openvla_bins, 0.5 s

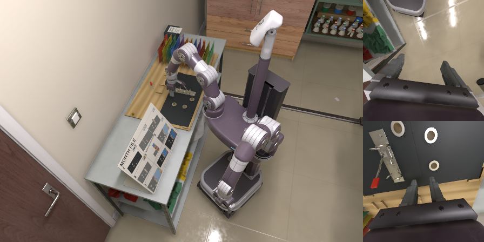R -61 -200 1853, 2 57 82, -32 78 -53, 32. L 215 426 1363, 7 58 81, 65 59 -47, 94. Base. Camera 1482, -6 -58 -81

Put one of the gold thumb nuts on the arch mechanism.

41 162 117 130 124 131 85 128 128 128 128 128 128 255 128 128 128
